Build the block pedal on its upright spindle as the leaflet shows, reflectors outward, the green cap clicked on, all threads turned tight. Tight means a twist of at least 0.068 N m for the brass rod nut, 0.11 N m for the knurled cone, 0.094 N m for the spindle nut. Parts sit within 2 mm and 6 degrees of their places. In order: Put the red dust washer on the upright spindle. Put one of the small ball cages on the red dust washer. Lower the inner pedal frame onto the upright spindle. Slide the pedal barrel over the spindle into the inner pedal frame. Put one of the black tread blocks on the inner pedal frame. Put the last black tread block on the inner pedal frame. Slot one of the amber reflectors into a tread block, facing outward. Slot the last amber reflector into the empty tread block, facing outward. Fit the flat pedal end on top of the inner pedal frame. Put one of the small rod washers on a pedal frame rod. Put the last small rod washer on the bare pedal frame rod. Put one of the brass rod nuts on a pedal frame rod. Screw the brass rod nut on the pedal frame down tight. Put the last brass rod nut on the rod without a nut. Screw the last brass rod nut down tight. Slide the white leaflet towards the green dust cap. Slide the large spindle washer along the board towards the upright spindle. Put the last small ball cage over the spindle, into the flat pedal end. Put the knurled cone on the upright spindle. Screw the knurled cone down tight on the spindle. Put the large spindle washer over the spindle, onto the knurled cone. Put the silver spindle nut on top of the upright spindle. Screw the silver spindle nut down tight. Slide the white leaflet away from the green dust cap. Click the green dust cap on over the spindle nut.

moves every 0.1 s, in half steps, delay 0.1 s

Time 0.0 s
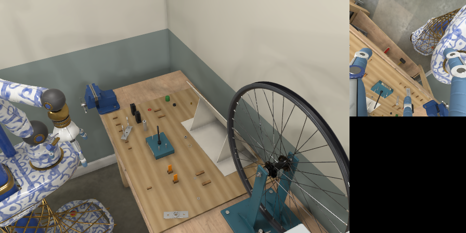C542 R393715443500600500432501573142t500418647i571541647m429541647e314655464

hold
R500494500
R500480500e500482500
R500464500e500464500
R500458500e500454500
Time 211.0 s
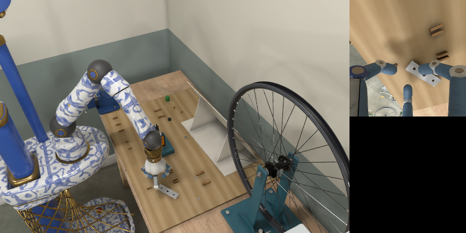C542 R468777452500600500586500449044t500470633i526515633m474515633e422660491

hold
hold
hold
R502502501
R502508501
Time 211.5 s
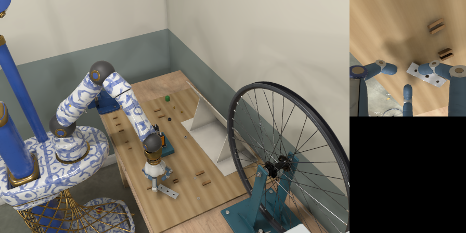C542 R468778452500600500584500446044t500470633i526515633m474515633e422661492

R501510503
R501512503
R502510501
R500510500
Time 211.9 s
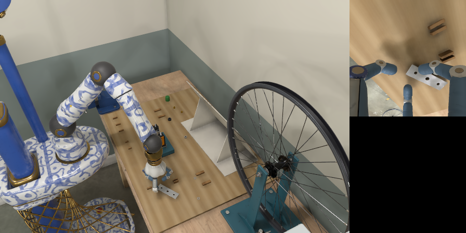C542 R468780452500600500584500446044t500470633i526515633m474515633e423662491

R500510500e509508505
R500512500
R502512501
R500512500
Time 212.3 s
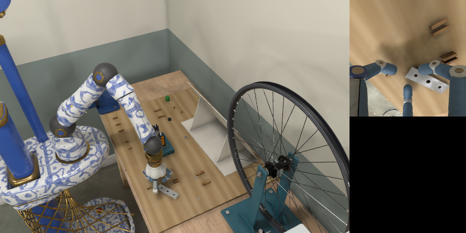C542 R468782452500600500584500446044t500470633i526515633m474515633e425663492

R500510500
R500510500
R500510500
R500512500
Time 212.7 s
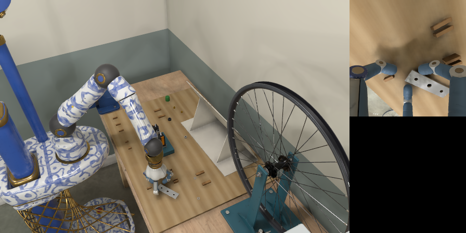C542 R468785453500600500584500446044t500470633i526515633m474515633e426665491

R500512500
R500508500
R500498500
hold
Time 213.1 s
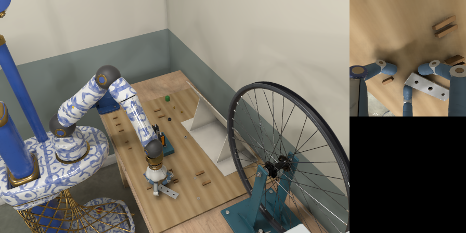C542 R468786453500600500584500446044t500470632i526515632m474515632e427665491

R500500500
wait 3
Rt500504500i497499500m503498500
Rt500506500i496498500m504497500
Ri496498500m504497500
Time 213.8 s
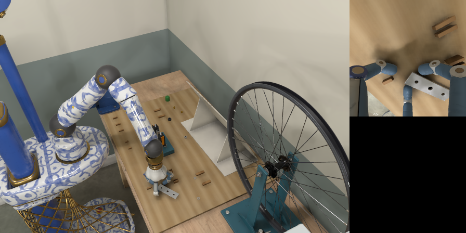C542 R468786453500600500584500446041t500472633i525514632m475514633e427665491

Rt500504500i496498500m504498500
Rt500503500i496498500m504498500
Ri500500501m501500500
Rt500503500i501500500
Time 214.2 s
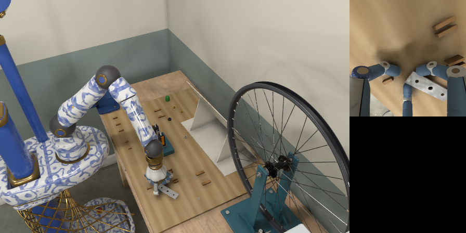C542 R468786452500600500584500446033t500477633i522513633m478512633e427665491

Rt500503500m500501500
Rt500503500
Rt500503500
Rt500503500
Rt500503500
Rt500503500
Rt500503500
hold
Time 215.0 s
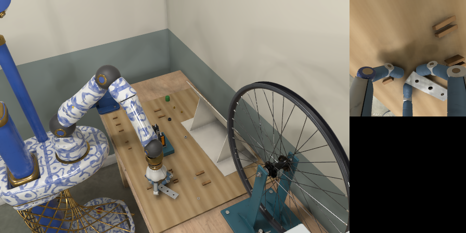C542 R468786452500600500584500446028t500485633i523513633m478512633e427665491

Rt500503500
hold
Rt500503500
Rt500503500
Rt500503500
Rt500503500
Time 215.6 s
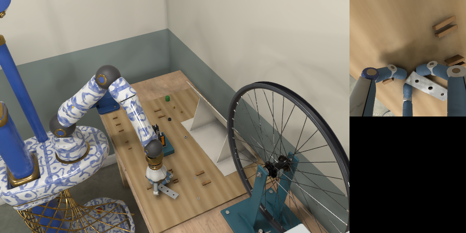C542 R468786452500600500584500446025t500490632i523513633m478512633e427665491

Rt500504500
hold
Rt500504500
Rt500500499i497499499m503498499
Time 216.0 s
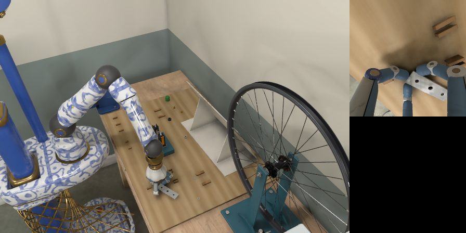C542 R468786452500600500584500446022t500494632i523513633m478512633e427665491

Rt500501498i494497497m506497497
Rt500503496i491495495m509495495
hold
R500500500
R500502500i493498497
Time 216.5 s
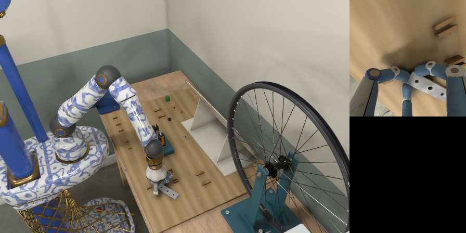C542 R468786453500600500584500446018t500495630i521511631m480510632e427665491

Rt500502499
R500502500
hold
hold
Rm508498497
Ri492498497
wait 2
R500486500
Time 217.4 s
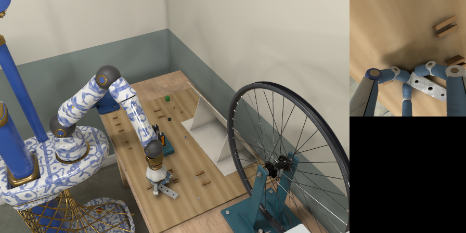C542 R468787453500600500584500446018t500495630i521511631m480510631e427665491

R500470500500502500500
R500462500504504497500m508498496
R498464499505508494500
R499468497509516491500t500500499i495499498m505499498
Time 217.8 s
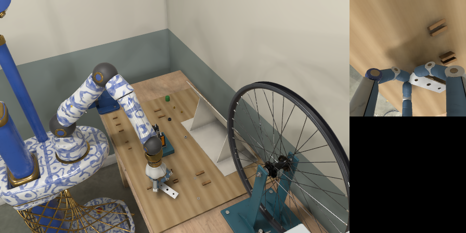C542 R468781453501600501583500445017t500495630i520510631m481510632e424663491

R498472499515524488500t500499500i497500499m503501498
R498476499518526487500
R497476496521526486500t500499501m504501498
R499476497521526486500m504499498
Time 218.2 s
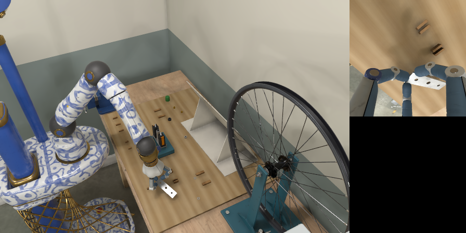C542 R468774452512598513571500430018t500494630i520511632m479510632e418657486

R501478498522526489500
R504478497522526489500i497499499
R505482498518520491500t500501500
hold
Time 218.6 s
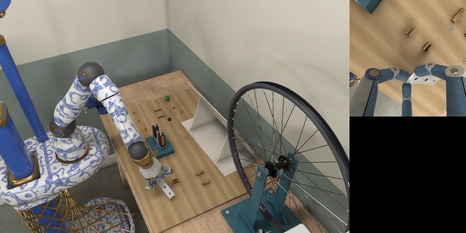C542 R469770452523594524558506419018t500494631i520511632m479509632e414655480

R501498498503502499500
R500500500
R500496500503502499500
R500488500511510497500
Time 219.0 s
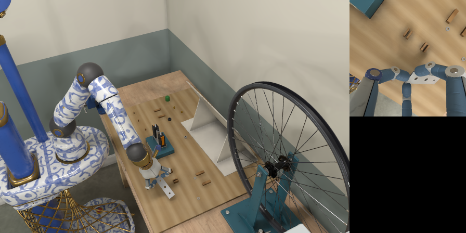C542 R470769452524594525557508418018t500495631i521511632m480509632e414655480

R498482499521518495500
R498480499525520495500
R499480497525520495500
R502480496524520497500
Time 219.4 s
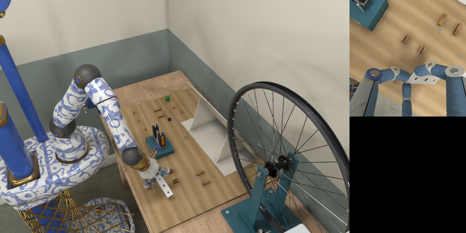C542 R470765452531588536546520413018t500495631i521511632m479509632e413655476

R503480495526520498500
R505480494529520497500
R509482491529520497500
R512486490528518499500
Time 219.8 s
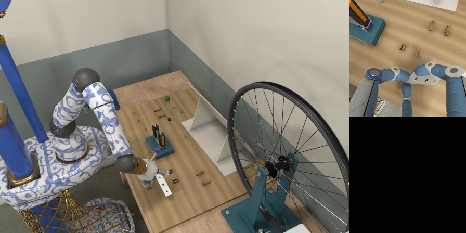C542 R471761452537580546535534413018t500495631i521511632m479509632e413655472

R513488489527516501500
R515492488528516499500
R515494488530518500500
R515496488529516501500
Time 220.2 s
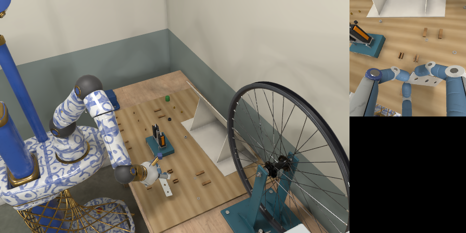C542 R474759449544568558523554419018t500495631i521511632m480509632e416660464

R518498487529516501500
R518500487529514501500
R516500486530514502500
R516496486530514502500
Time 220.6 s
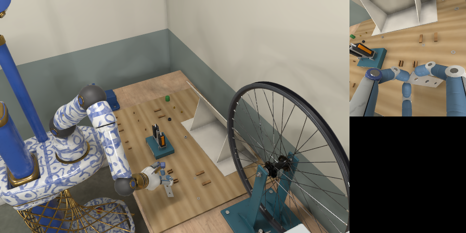C542 R478758447549556566513571430018t500495631i521511632m480509632e419667457

R517494489530512502500
R517494489530510502500
R518496487532510503500
R516498486531510505500
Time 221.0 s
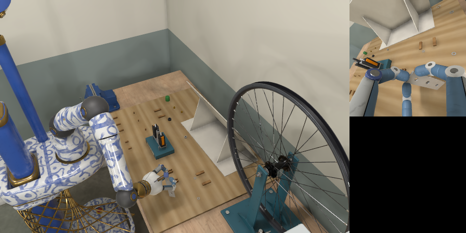C542 R482757444553542574506585447018t500495631i521511632m480510632e421674450

R517500489531510505500
R517500489531510505500
R518502487531508505500
R518504487531506505500
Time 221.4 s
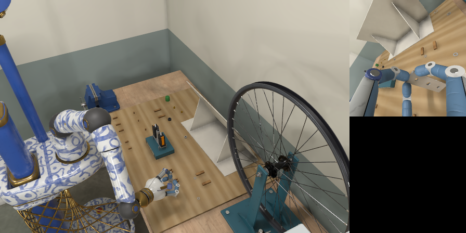C542 R485756442556529578500594465018t500495631i521511632m480510632e422679445

R517506489533506506500
R517506489531504505500
R515506490527504505500
hold
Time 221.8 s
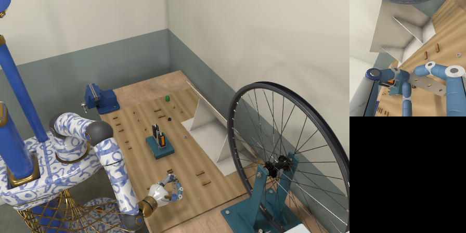C542 R489757440557514581495599487018t500495631i521511632m480510631e424689438

R503500499506502501500
hold
hold
hold
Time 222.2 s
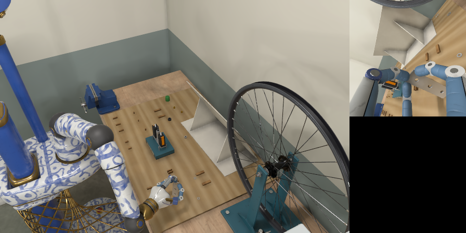C542 R490757439558510581494599492018t500495631i521511632m480510631e424692437

hold
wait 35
R500502500
R500506500
R500510500
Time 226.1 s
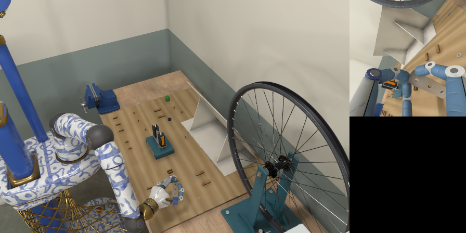C542 R490757439558510581494599492018t500495631i521511632m480510631e424692437

R500510500
R500510500
R500510500
R500510500
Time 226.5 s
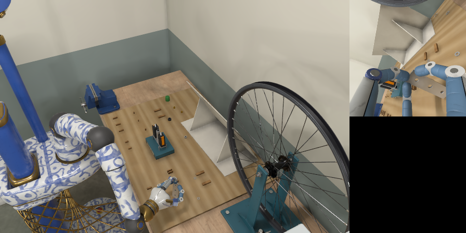C542 R490760439558510581494599492018t500495631i521511632m480510631e424694436

R500498500
Rt500501499i497501499m504501499
R500498500
Ri497500498
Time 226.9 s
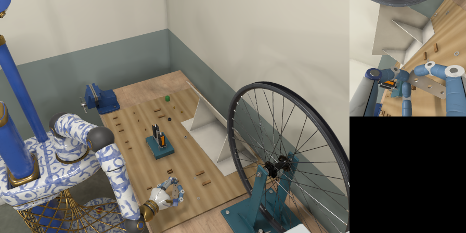C542 R490760439558510581494599492017t500495631i521510632m480509631e424694436

hold
hold
hold
hold
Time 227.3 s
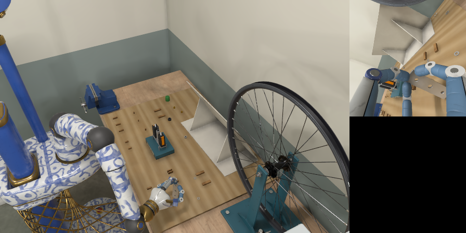C542 R490760439558510581494599492017t500495630i521510632m480510632e424694436

R493500492t500499500
R488500485
R485502481
R486502479e488506485
R486504479e482506479
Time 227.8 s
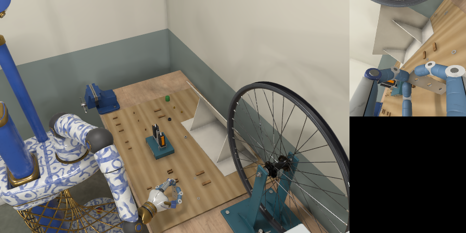C542 R487760436558510581494599492018t500494630i521510631m480509631e423695434

R486506479e482506479
R487506482e485508481
R487508482e491510486
R487508482e491512486
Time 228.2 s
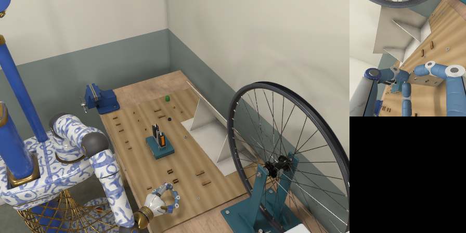C542 R484761432558510581494599492018t500494630i521510631m480509631e419697430

R489510483e488512485
R488512485497500501500e482508482
R488512485496500503500t500501500i496500499
R490512484490500506500i495500498m505500498
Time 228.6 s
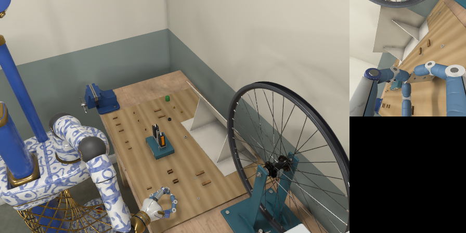C542 R482763429558511581493599491018t500494630i521509631m480509631e417698427

R490512485485500510500t500502499i494499498m506499497
R490512488482500513500t500502499i493499497m507499497
R490514488481500515500i492498497
R491514486481500515500
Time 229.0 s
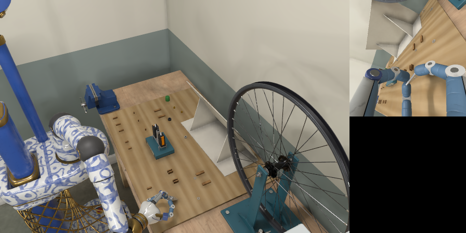C542 R480766425557522579487598482017t500496630i522509631m480509631e417696428

R490516488482498513500
R494518490482498513500m508499497
R494518490479500514500
R493518492479500514500
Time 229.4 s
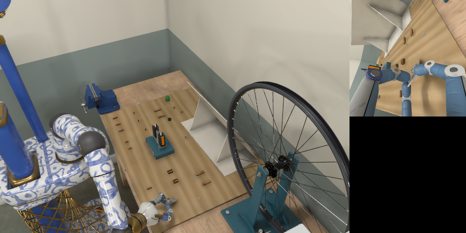C542 R478770423554537576478593470016t500496629i521508631m480509631e418693430

R494520495482500513500
R497520494482500513500t500503499i494499497m506498497
R497522494481500515500i497499499m503498499
R496522495481500515500t500499503i500500504m500500504
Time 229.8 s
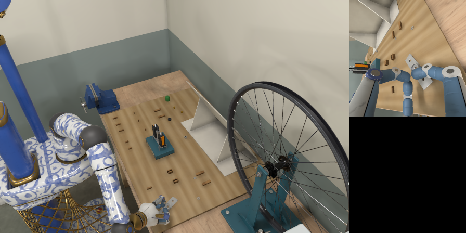C542 R477775421549554568469584456005t500498629i513508628m488507628e420689435

R497520496482500513500i500500505
R498512499487500507500m501499503
Ri497498501m503498501
Ri496497500m504498501
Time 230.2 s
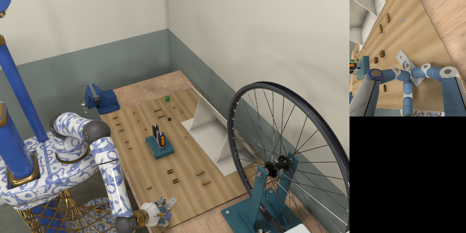C542 R476779420545564562463577448006t500496632i513508633m488507632e422687438

Ri495497500m504498501
R500498500497498501500t500492501i498499500m500499500
R500488500488492496500t500487501i504503499m495503499
R502478501477482492500t500484500i510506499m490506499
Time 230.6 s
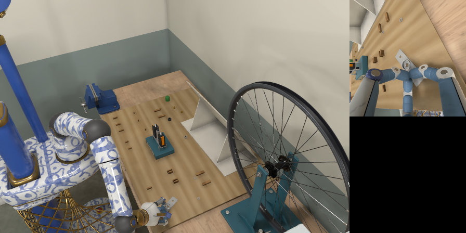C542 R476779420544565562463576447003t500494633i510505633m491506634e422687438

R503474504463468489500t500485500i512507500m488507500
R503478506449454489500
R506482510445446489500
R509486514446444492500
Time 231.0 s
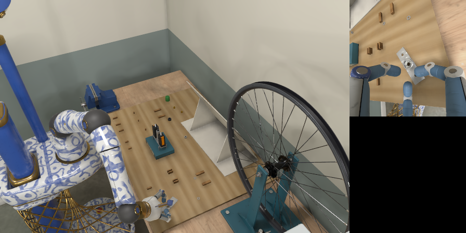C542 R476775421536579551487558419033t500475633i521512633m479512633e423677448

R510496516449442494500
R510504516450440496500
R510508516453436503500
R510510516456436506500
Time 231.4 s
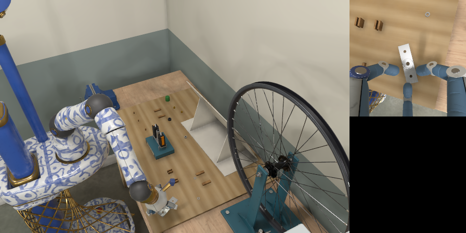C542 R478775423524591534522529407035t500474633i522513633m478513633e424672457

R510512515459434510500
R509512514462434512500
R509512514466440514500
R509512514473450513500
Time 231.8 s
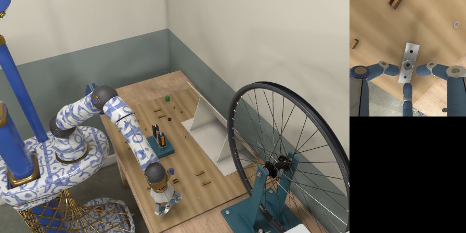C542 R479778426506599510568503426035t500474633i522513633m478513633e429671470

R504508509484470510500
R501504503
hold
hold
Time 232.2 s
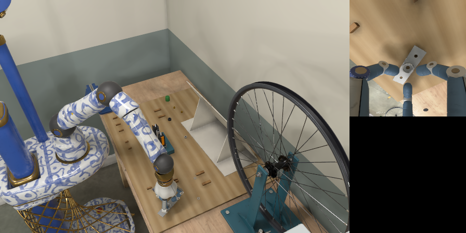C542 R480779427500600500580500440035t500474633i522513633m478513633e430671473

hold
R500504500
R500510500
R502512501
R502510501500502500500
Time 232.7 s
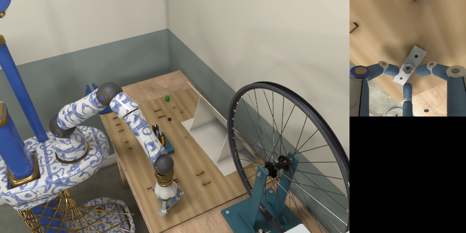C542 R480781427500600500580500440035t500474633i522513633m478513633e431672473

R500510500
R500512500
R500512500
R500512500
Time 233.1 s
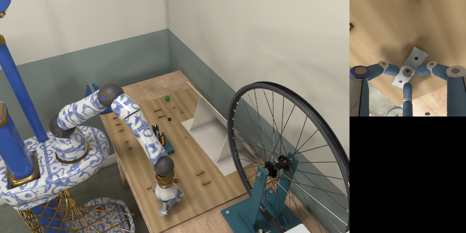C542 R480783427500600500579500439035t500474633i522513633m478513633e432674473

R500512500
R500512500
R500510500
R500500500
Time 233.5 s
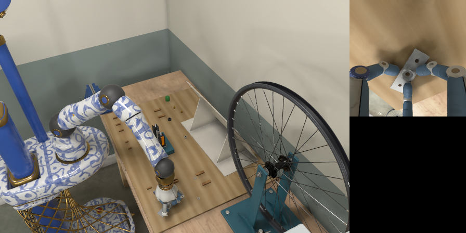C542 R480785427500600500579500439035t500474633i522513633m478513633e433675472

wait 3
Ri501501500
hold
Rt500502499i500500501m501500500
Rt500506499i496498500m504498500
Rt500505500
Rt500504500i496497500m504497500
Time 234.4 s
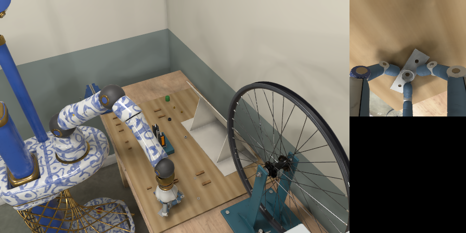C542 R480785427500600500579500439033t500476632i522513633m479512633e432675472

Rt500503500i496497500m504497500
Ri496497500m504497500
Rt500498500i496498500m500500499
Rt500499499i499500499m501499499
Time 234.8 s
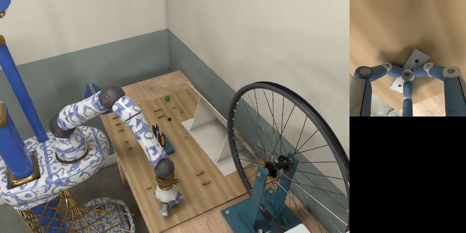C542 R480785427500600500579500439023t500480633i517509633m483510633e432675472

R499502502t500502498i496498497m505497497
Rt500504498i496498497m506497497
hold
R500502500
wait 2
R500480500500496500500
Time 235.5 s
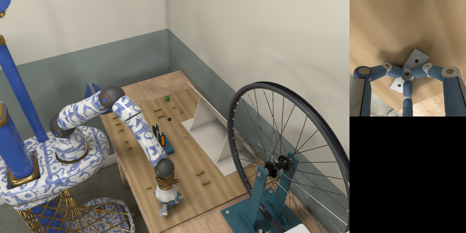C542 R480785427500600500579500439022t500480632i516509632m483510632e433675472

R500458500500492500500
R500436500500486500500i496498498
R499426502502480501500m505496497
R500424509502476501500t500504498i495497497m506496497
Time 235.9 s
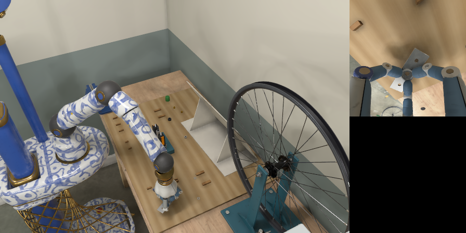C542 R480776427500600500584500445021t500480632i515509632m484509632e430671473

R499428520500474500500i494497497m507496496
R497440539499474502500t500505497i493497496
R494454558499476502500t500506497i493496496m508495495
R493468569502476501500t500506496i492496495m509495494
